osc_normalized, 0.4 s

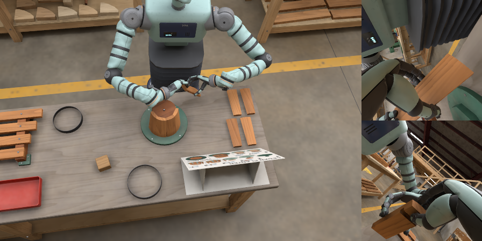R 396 28 1011, -33 60 -73, -33 65 68, 10, tips 13 27 104, 19 50 105, 3 51 105. L 370 73 951, 39 -69 -61, 87 49 0, 54, tips 12 -4 105, 18 -71 105, 3 -71 105. Base. Camera 1271 -78 2381, -45 5 -89, 3 100 4

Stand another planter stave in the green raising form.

[0.000, 0.000, 0.000, 0.000, 0.000, 0.000, 1.00, 0.000, 0.000, 0.000, 0.000, 0.000, 0.000, 0.000, 0.000, 0.000, -0.006, 0.008, 0.004, 0.000, 0.000, 0.000, -0.53, 0.006, -0.008, 0.000, 0.000, 0.000, 0.000, 0.000, 0.000, 0.000, 0.000, 0.000, 0.000]
